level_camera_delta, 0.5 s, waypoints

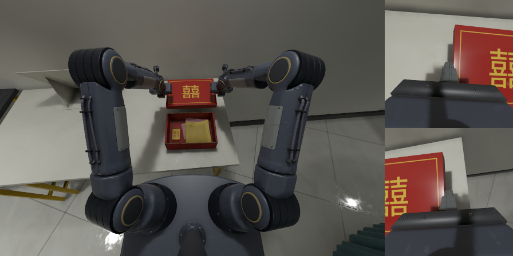R 142 648 618, -7 86 50, 100 5 6, 0. L -159 648 607, 4 86 50, 100 -5 1, 0. Base. Head 0 60. Camera 779, 0 87 50, 100 0 0

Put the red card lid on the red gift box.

R496500500500499501503 L504499500500501499505 B497500500 E500500
